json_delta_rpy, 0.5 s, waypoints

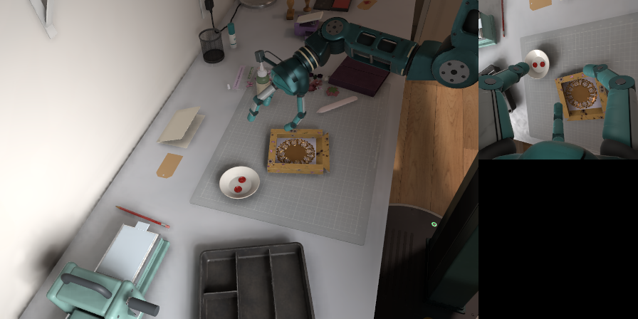R 466 42 917, 42 26 -87, -50 -74 -45, 96, tips 0 -61 153, 47 27 153, -47 27 153. Camera 228 733 1596, 29 -59 -75, -94 -33 -11

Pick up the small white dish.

{"arm": {"position": {"x": 1.1, "y": 74.7, "z": -2.0}, "rotation": {"roll": 12.2, "pitch": 3.3, "yaw": -3.4}, "grip": 0.40, "thumb": {"thumb_x": 0.0, "thumb_y": 16.7, "thumb_z": -2.4}, "index": {"index_x": -19.5, "index_y": -11.5, "index_z": -15.5}, "middle": {"middle_x": 19.5, "middle_y": -11.5, "middle_z": -15.0}}}
